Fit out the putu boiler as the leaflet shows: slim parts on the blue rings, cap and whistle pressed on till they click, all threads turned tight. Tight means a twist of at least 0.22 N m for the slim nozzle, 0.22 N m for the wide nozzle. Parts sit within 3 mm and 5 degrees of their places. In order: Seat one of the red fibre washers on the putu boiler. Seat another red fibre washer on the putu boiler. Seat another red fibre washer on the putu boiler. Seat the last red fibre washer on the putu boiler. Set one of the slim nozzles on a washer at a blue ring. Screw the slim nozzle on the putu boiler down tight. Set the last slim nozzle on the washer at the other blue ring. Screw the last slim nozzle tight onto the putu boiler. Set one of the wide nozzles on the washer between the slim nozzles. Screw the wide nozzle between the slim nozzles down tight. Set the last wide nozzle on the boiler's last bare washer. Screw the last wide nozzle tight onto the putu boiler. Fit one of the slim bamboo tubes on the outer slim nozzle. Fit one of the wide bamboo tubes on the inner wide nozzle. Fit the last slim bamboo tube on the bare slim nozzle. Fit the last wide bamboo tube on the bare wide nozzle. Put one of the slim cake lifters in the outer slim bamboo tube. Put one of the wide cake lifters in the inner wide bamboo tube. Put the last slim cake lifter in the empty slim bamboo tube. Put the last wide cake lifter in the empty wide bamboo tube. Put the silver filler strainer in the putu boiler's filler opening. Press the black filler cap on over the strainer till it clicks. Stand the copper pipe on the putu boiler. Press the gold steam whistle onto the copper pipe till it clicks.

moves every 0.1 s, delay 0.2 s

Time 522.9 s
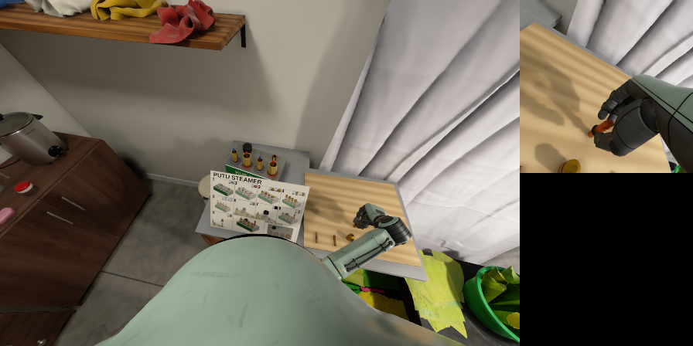C554 R620699329500600500545500589021t520535649i531575650m508575650r487548579e541659262

Rt500504500i500494500m500495500
Rt499504500i500494500m500495500
Rt499504500i500494500m500495500
Rt500502500i500494500m500495500
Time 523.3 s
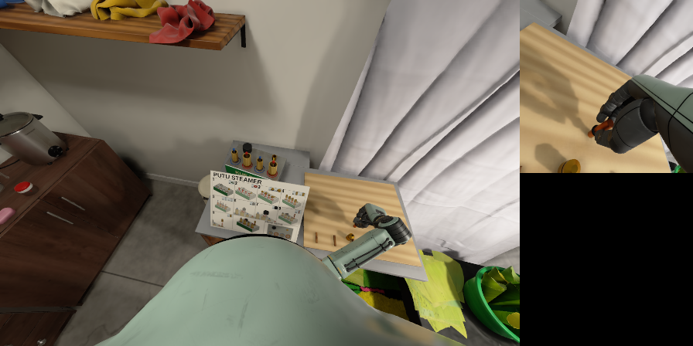C554 R620699329500600500545500589010t520540649i531568650m508570650r487548579e541659262

Rt501503499i499498499m500499499
Rt501508497i499498498m500498498r500500498
R502502500t501512496i498498497m499497497r500500496
R501496501t501509497i499497498
